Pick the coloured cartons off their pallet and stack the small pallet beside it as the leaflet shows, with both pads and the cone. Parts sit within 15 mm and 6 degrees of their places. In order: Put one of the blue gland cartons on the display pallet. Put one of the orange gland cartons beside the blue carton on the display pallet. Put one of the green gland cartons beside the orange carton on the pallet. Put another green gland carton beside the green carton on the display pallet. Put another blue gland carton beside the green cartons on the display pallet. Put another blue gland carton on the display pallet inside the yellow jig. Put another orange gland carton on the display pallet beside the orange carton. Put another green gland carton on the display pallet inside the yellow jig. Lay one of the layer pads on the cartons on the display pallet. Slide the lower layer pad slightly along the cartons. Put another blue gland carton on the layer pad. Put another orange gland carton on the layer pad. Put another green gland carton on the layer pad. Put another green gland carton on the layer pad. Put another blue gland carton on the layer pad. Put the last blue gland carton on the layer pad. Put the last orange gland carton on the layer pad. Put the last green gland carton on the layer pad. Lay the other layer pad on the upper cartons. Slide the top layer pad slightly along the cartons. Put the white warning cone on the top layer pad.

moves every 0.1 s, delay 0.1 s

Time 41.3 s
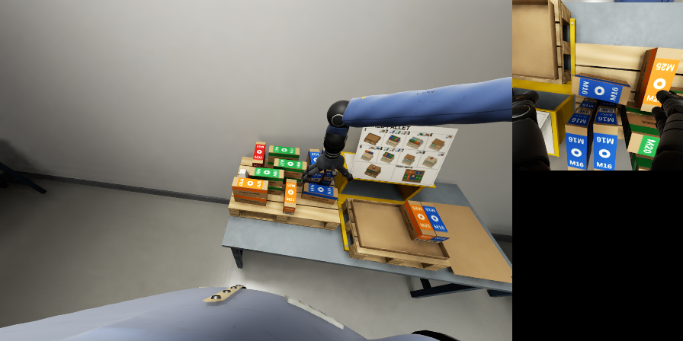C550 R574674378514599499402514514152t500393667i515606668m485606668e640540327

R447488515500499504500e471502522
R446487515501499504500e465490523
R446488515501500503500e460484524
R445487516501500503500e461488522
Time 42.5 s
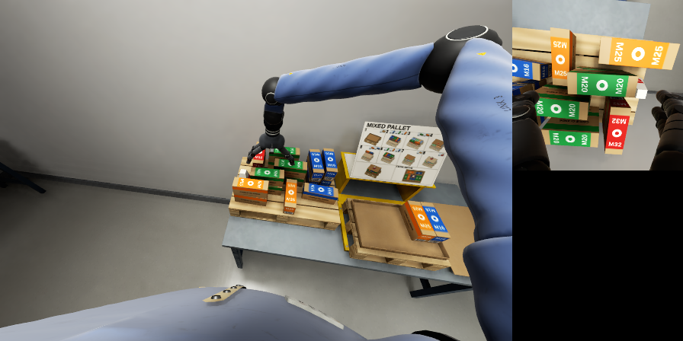C550 R512667397501600499401501513152t500393667i515606668m485606668e598539350

hold
R499499499
hold
hold
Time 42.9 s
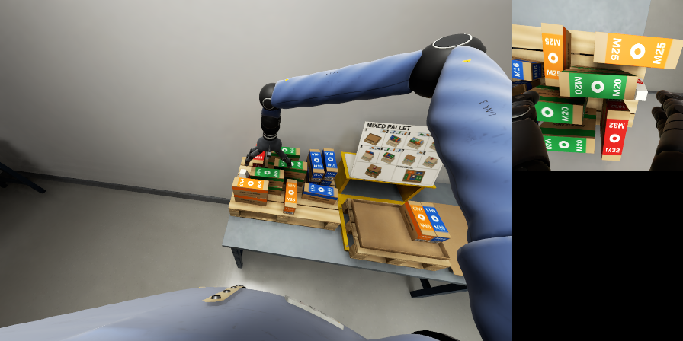C550 R510669398500600500401500513152t500393667i515606668m485606668e597540350

hold
R499512497
R499525495
R499531495
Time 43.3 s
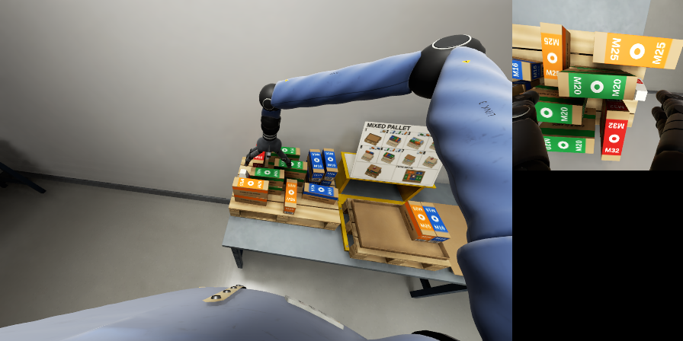C550 R510673397500600500401500513152t500393667i515606668m485606668e597544351

R499530497501499500500e497520502
R499526499e498517502
R499521499e498516502
R499511499e498510502
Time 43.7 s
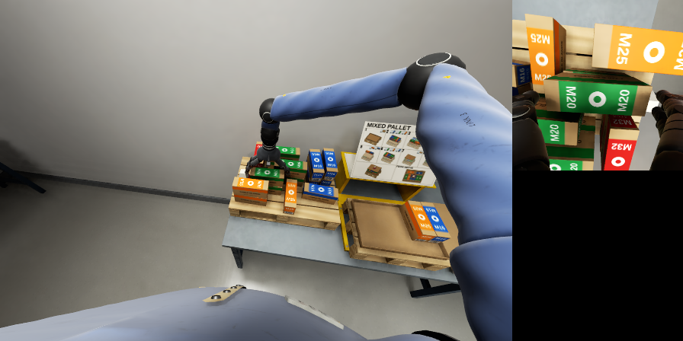C550 R510685396500600500401500512152t500393667i515606668m485606668e595551351

hold
hold
hold
Rt500504503i500496503m500496503
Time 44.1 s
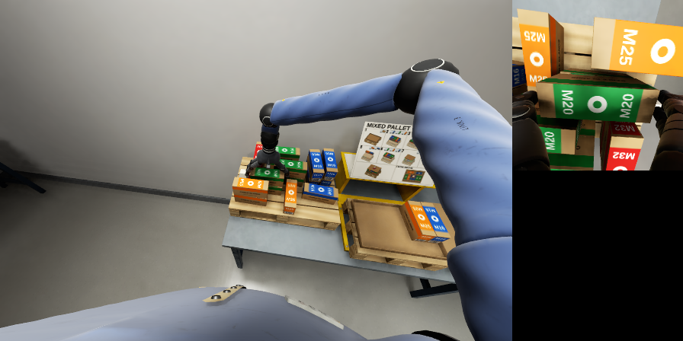C550 R510687396500600501401500512152t500393667i515606668m485606668e595551352

Rt500505504i500495504
Rt500505504i500495504m500496504
Rt500506504i500494504m500495504
Rt500501501i500498501m500494504
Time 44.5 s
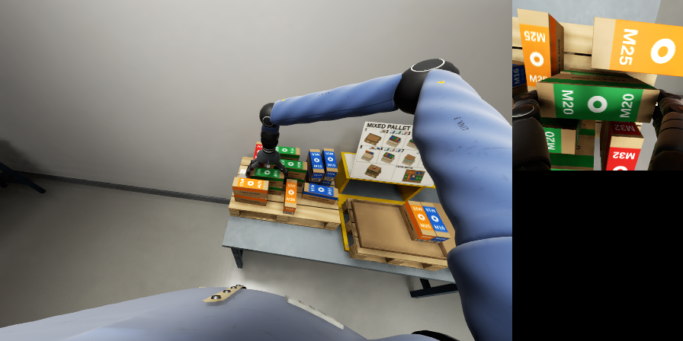C550 R510687396500600501401500512152t500397670i515602672m485602672e595551352

Rt500505503i500495502m500495502
Rt500512505i500490504m500491503
Rt500520508i500486506m500487505
R499497499t500521509i500485507m500486506
R499485499t500518508
R500469499i500485506
R506455497m500487506
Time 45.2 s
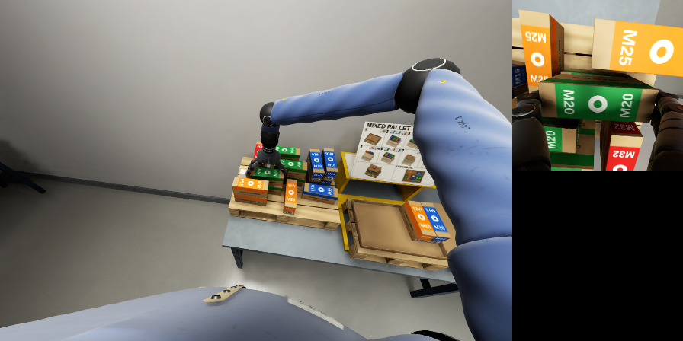C550 R510684396500600501401500512152t500401672i515599673m485599673e597548351

R513449494e517467492
R523453491499496500500e524467488
R533462489499491500500e531471484
R542475486499487500500
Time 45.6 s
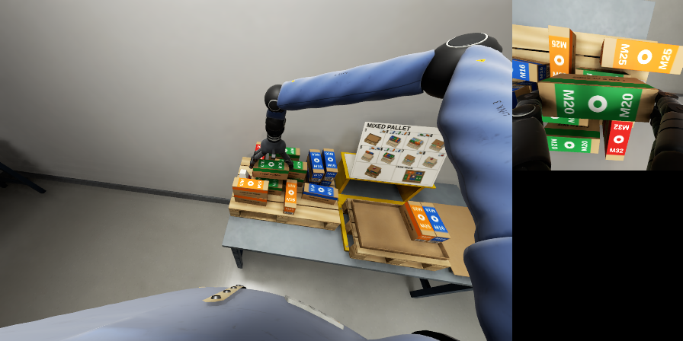C550 R516667394500600501401500510152t500401672i515598673m485599673e604537347

R548485485499484500500
R551495483499484499500
R551500483500486499500e539493476
R551503483500486499500e538495475
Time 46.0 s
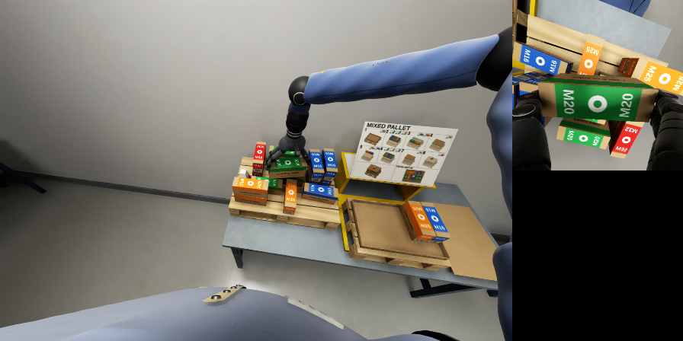C550 R536660388499600501401500489152t500401672i515598673m485599673e621530338

R551503483500486499500e539498473
R551503482499487500500e537498472
R551503482499487500500e537498470
R551503483500486499500e536499469
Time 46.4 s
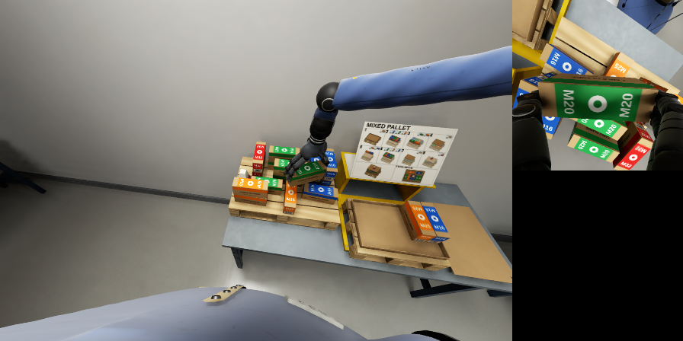C550 R560663380499600500406499466152t500401672i515598673m485599673e641527323

R551503483500486499500e533500469
R551504483500487499500e533500467
R551503483500487500500e531500466
R551503483500487499500e532504464
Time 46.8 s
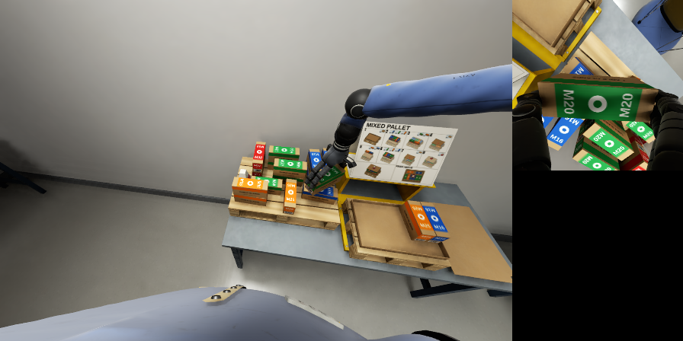C550 R582665373500600501415500448152t500401672i515598673m485599673e655527309

R551503483500487499500e535517461
R551503483500487499500e533519460
R552503483500486499500e528509461
R550503483500486499500e526513461
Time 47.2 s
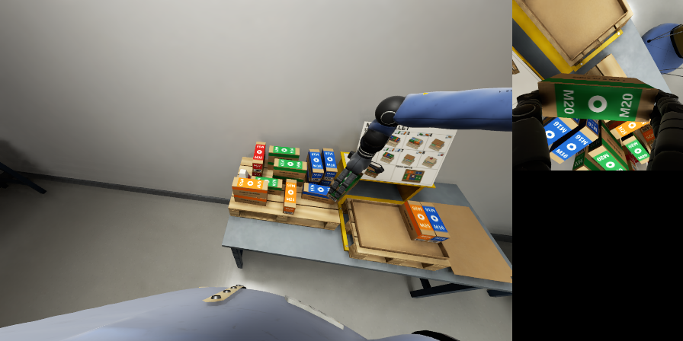C550 R604667366500600501427500432152t500401672i515598673m485599673e669531292

R550502483500487499500e527519458
R551503483500487499500e523514460
R552504482499487499500
R550503483500487500500
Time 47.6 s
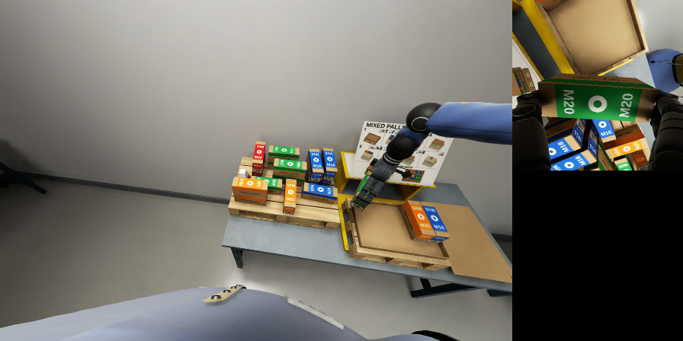C550 R623669360500600501441500420152t500401672i515598673m485599673e677536278

R551503483500486500500
R551502483500486499500e515515464
R551502483500487499500
R551504482500487499500
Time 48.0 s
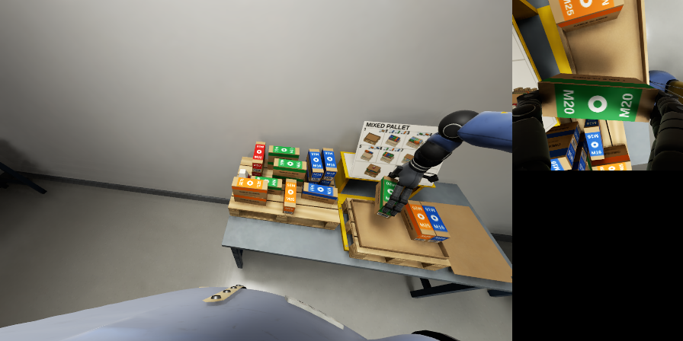C550 R648672353499600500461500408152t500401672i515598673m485599673e685541259

R550504483500487499500
R548508484500486499500
R543513486501487499500e505516480
R529520489501492499500
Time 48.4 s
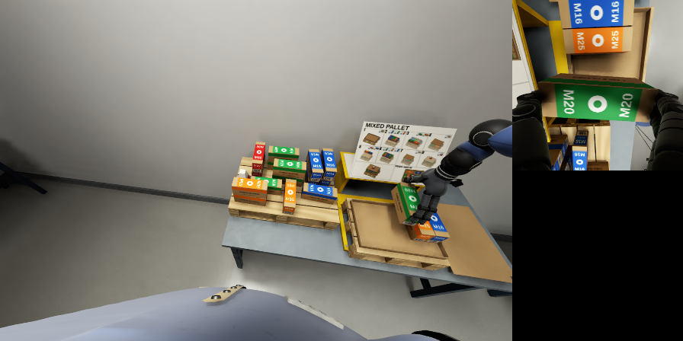C550 R669676346499600500480500402152t500401672i515598673m485599673e688545248

R514522493
R503513499500500499500
hold
hold
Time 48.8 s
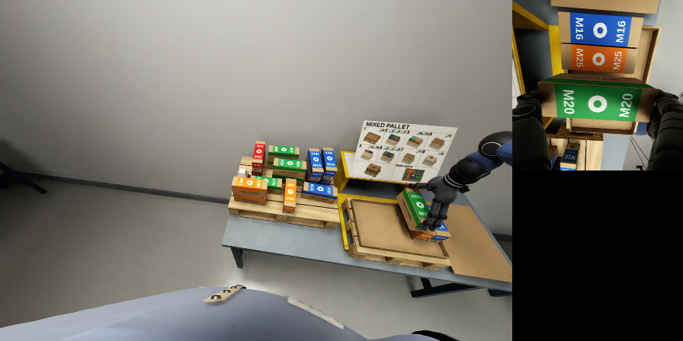C550 R675682344499600500485500401152t500401672i515598673m485599673e687547248

R499497498
hold
Rt500516507i500485506
R500498500
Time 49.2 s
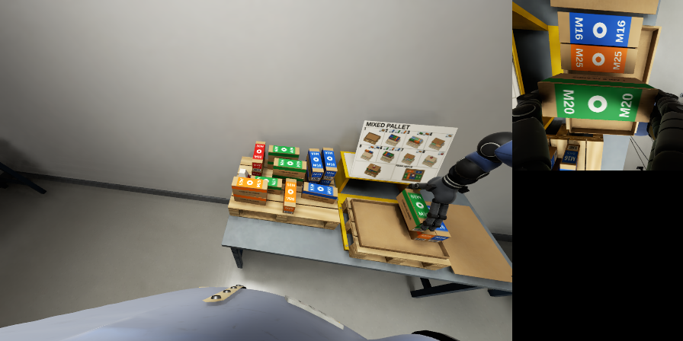C550 R676682344500600500485500401152t500401672i515598673m485599673e688547247

R501499501
R501507501
R499520499
R499530497
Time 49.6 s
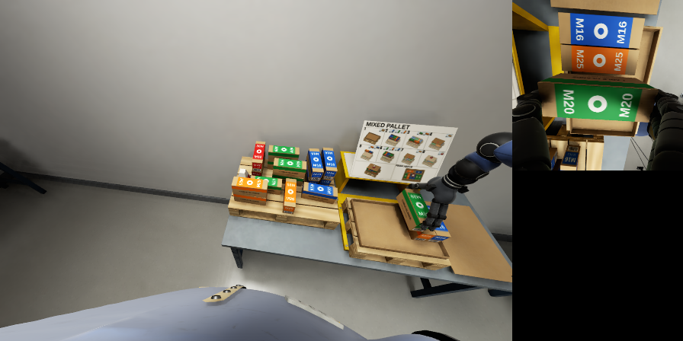C550 R676685344500600500485500401152t500401672i515598673m485599673e687549249

R498534496
R499532498e497521507
R499526499
R501519499
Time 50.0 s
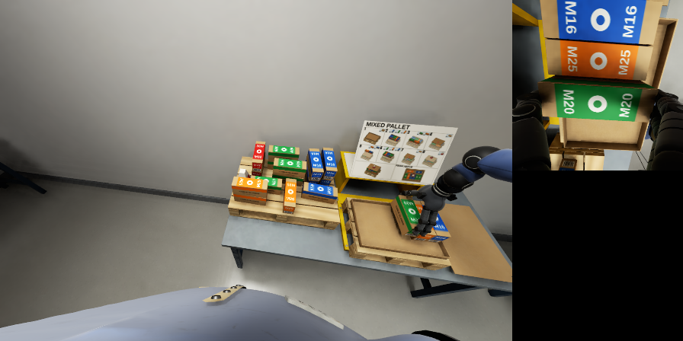C550 R676700344500600500485500401152t500401672i515598673m485598673e687556252

R502514501
R502509500
hold
hold
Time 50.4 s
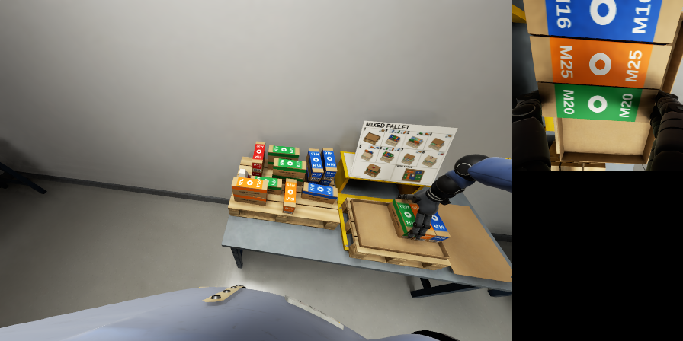C550 R677706344500600500485500401152t500401672i515598673m485599673e686558254

hold
Rt500508504i500492504m500494503
Rt500499500i500500501m500500501
R499499499t500498499i500501499m500501499
R499497499t500498498i500502498m500502498
R499490499t500498498i500502498m500502498
R499481500t500496496i500505496m500505496
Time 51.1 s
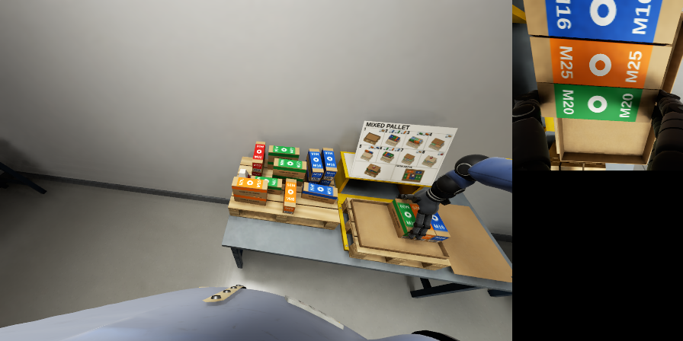C550 R678705344500600500485500401152t500397670i515601671m485602671e686558253

R499474499t500495497
R498474499i500503498
R498482499
Ri500501500
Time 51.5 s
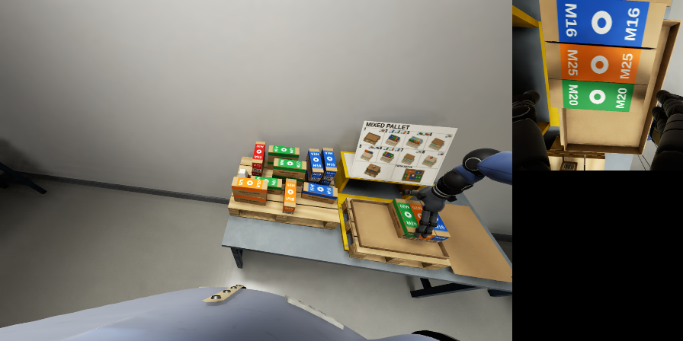C550 R677696344500600501485501401152t500392667i515606668m485606668e687555250

hold
hold
R498483499t500507504i500495503m500496503
R497466500t500514509i500487508m500489508
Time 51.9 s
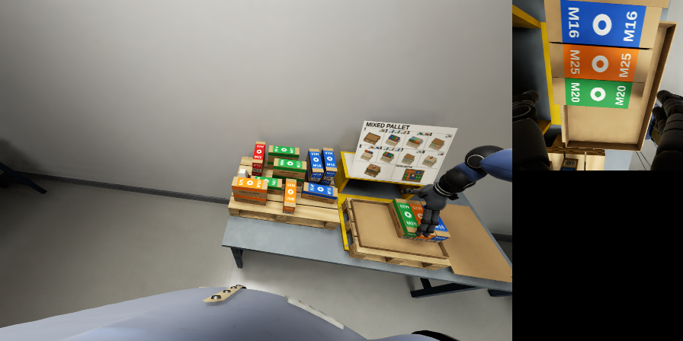C550 R678695344500600500485500401152t500392667i515606668m485606668e687554249

R492452503m500489508
R485448507t500511506i500489507m500488507
R475451515t500510503i500490504m500487504e497482512
R467460522499499500500t500509502i500490503m500487503e494481525
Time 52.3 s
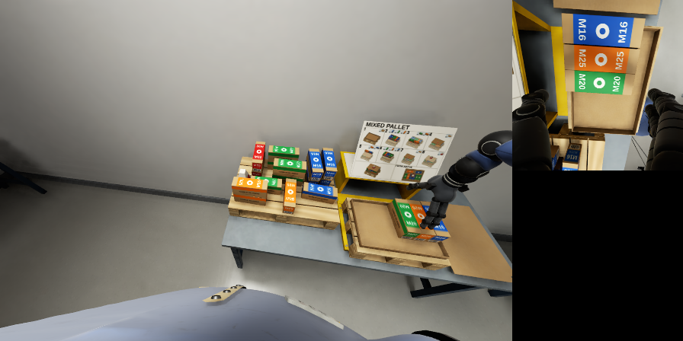C550 R674676347500600501485501401152t500407676i515594676m485594676e688548248

R459470528t500505500i500490501m500489501
R455481528t500501500i500487500m500487500
R452490529t500503500i500488500m500488500
R452494529t500510500i500488500m500488500
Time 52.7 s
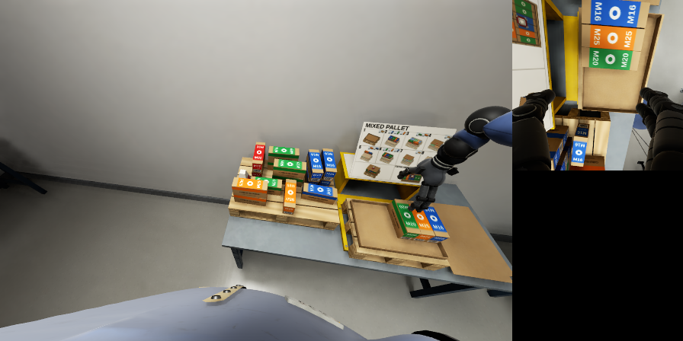C550 R657667358500600500485500401142t500413677i515578678m485577678e684545262

R451496530t500511500i500488500m500488500e483496544
R451497531t500510500i500488500m500488500
R451497531t500508500i500488500m500488500
R450497530t500508500i500488500m500488500
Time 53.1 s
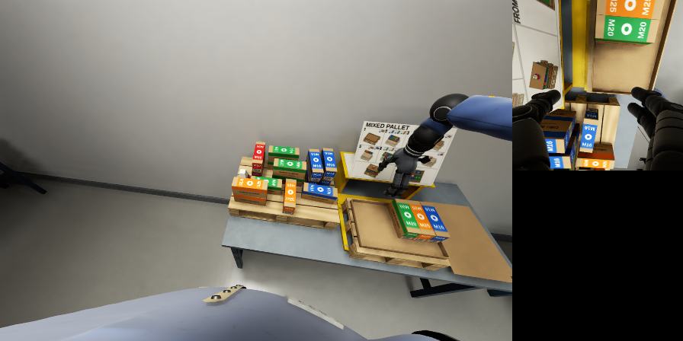C550 R637665371500600500486500401115t500426677i515564678m485563678e676543281

R451498529t500508499i500488500m500488500
R451497530t500509499i500488500m500488500e474501543
R451497530t500510500i500495500m500495500e472498542
R451497530t500511500i500495500m500495500e468491543
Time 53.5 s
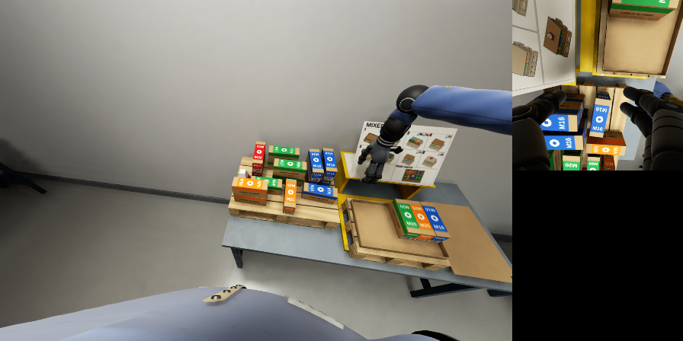C550 R620665382500600500486500401094t500435677i515552678m485550678e669543294

R451498529t500511500i500496500e465489543
R451496531t500510500e465492541
R452498530t500501500i500499500e464501539
R451498530t500504500i500495500m500495500
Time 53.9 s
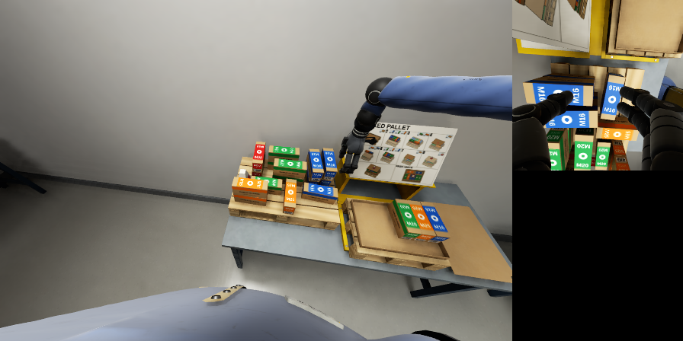C550 R597665397500600499486499401075t500449677i515546678m485546678e651539316

R451497530t500503500i500499500m500499500
R451496530t500506500i500497500m500497500
R452498529500499500500t500511499i500493499m500494499
R451498530t500502500i500501500m500502500e455505533
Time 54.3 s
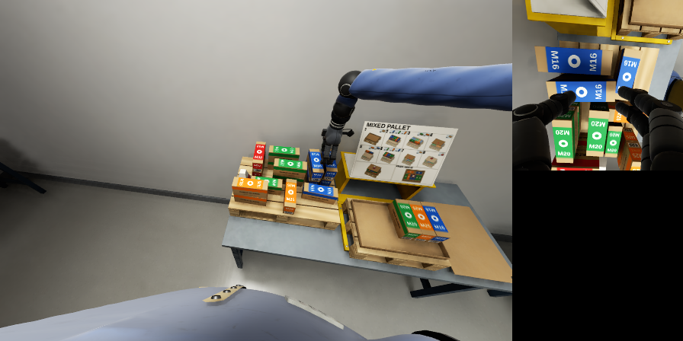C550 R577664411500600499486499401069t500452677i515544678m485543678e634541330

R451497530t500499500e455503530
R451497530e454504528
R452497529
R452498529
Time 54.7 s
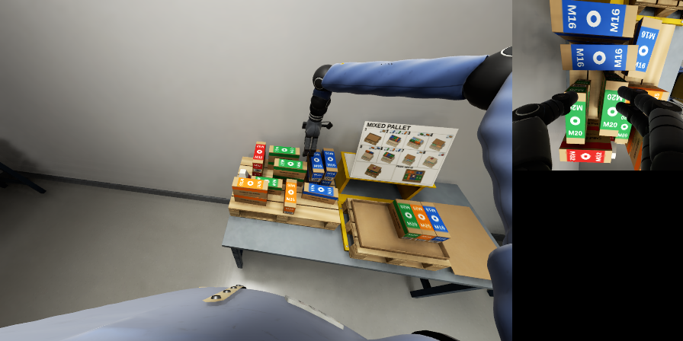C550 R560663422500600499486499401068t500454676i515544678m485545678e620541340

R452502529
R455509527
R469517518
R485522508
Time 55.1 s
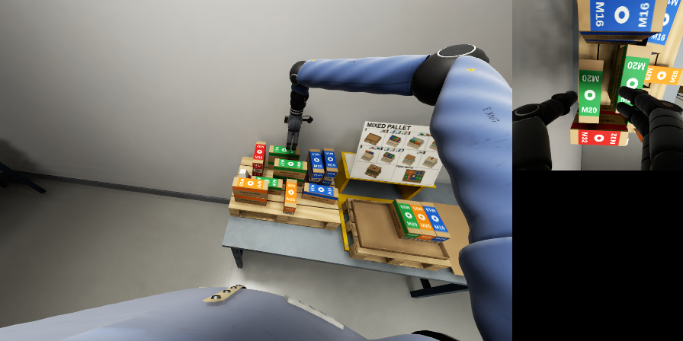C550 R539666436500600499486499401069t500454676i515545678m485545678e595546351

R496516501
hold
hold
hold
